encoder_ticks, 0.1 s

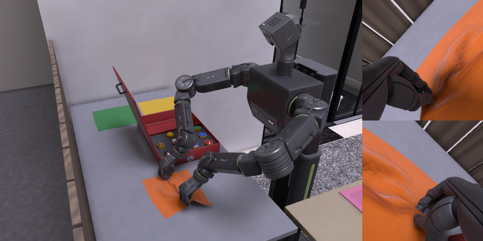R joints 79 30 -114 97 32 -61 99, 542 -95 11, 1 1 -100, 100 -8 1, 0, tips 13 35 102, 18 47 104, 4 48 104, -11 45 103, -23 47 92. L joints 88 32 -121 105 34 -56 97, 527 99 41, 1 1 -100, -100 7 -1, 0, tips 14 -35 104, 17 -43 106, 4 -40 106, -11 -39 102, -23 -40 92. Torso joints 731. Base. Camera 876 946 951, -31 -80 -51, -93 37 -2
2944,2384,752,3157,2411,1350,3177,0,13,35,102,18,47,104,4,48,104,-11,45,103,-23,47,92,3051,2415,670,3245,2439,1408,3149,0,14,-35,104,17,-43,106,4,-40,106,-11,-39,102,-23,-40,92,731,0,0,2048

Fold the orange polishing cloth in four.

2952,2388,755,3166,2422,1344,3169,0,13,38,101,18,46,104,4,48,104,-11,45,102,-23,47,92,3051,2415,671,3246,2440,1407,3149,0,16,-56,94,16,-30,100,4,-33,102,-11,-38,102,-23,-40,92,730,0,0,2048
